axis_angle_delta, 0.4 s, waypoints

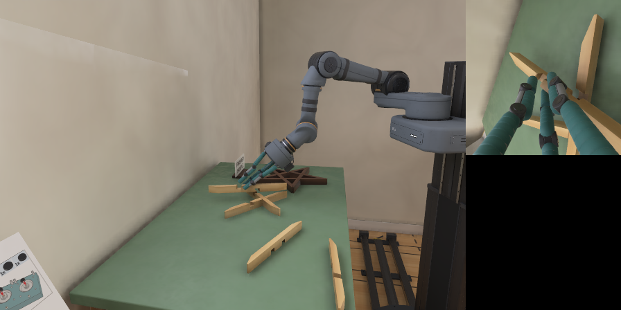R 688 -60 63, 76 0 -65, -33 -86 -38, 19. Base. Camera 768 1199 486, -3 -97 -24, -100 4 -3

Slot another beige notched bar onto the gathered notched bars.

position: 0.2 -0.6 -0.4; gripper: 0.0
base: 0.0 0.0 0.0
